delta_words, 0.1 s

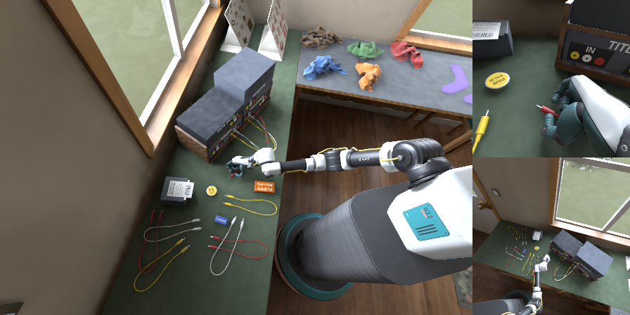R 19 1040 467, -31 87 -39, -79 0 62, 11, tips 18 28 106, 18 66 108, 6 44 74, -10 40 66, -21 40 59. Base. Camera 1054, 3 88 48, 100 -3 0

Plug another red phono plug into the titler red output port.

R left 1 down 14 tipaway 0t500500500i500500500m500500500r500500500l500500500 B500500500
